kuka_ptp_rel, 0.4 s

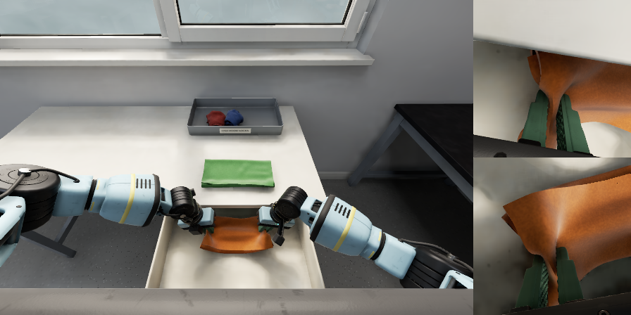R joints 53 29 -64 90 53 -70 50, 422 -98 697, 1 29 -96, 0 96 29, 11. L joints 89 28 -119 90 -105 39 -111, 419 102 694, 0 -28 -96, -1 -96 28, 11. Torso joints 463. Base. Head 0 48. Camera 156 0 1379, 67 0 -74, 0 -100 0

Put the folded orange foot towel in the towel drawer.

R: PTP_REL {A1 -0.49, A2 -0.73, A3 -0.17, A4 -2.39, A5 -0.20, A6 1.48, A7 -1.37}
R: GRIP(6.4)
L: PTP_REL {A1 -1.34, A2 -0.80, A3 0.00, A4 -2.27, A5 0.40, A6 -0.85, A7 -1.32}
L: GRIP(6.2)
